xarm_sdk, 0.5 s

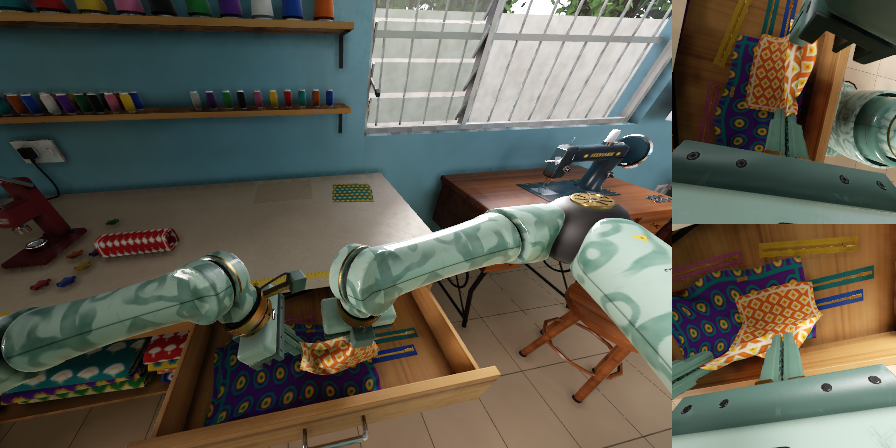R 440 -85 165, 18 1 -98, 0 -100 -1, 2. L 437 22 166, 1 -43 -91, -100 -1 0, 2. Base. Head -10 35. Camera 219 -15 587, 81 -14 -57, -17 -98 0
right.set_servo_cartesian([439.9, -84.5, 165.2, -179.6, -10.5, 0.1])
right.set_gripper_position(17)
left.set_servo_cartesian([437.2, 21.6, 165.7, -179.8, -25.2, -89.5])
left.set_gripper_position(13)
base.move(0.0, 0.0, 0.0)
head.move(-10.0, 35.0)

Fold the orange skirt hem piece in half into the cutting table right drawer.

right.set_servo_cartesian([418.6, -84.5, 144.9, -179.6, -10.5, 0.1])
right.set_gripper_position(19)
left.set_servo_cartesian([415.4, 20.7, 145.3, -179.9, -25.2, -89.5])
left.set_gripper_position(0)
base.move(-0.1, 0.0, 0.0)
head.move(-10.1, 35.0)
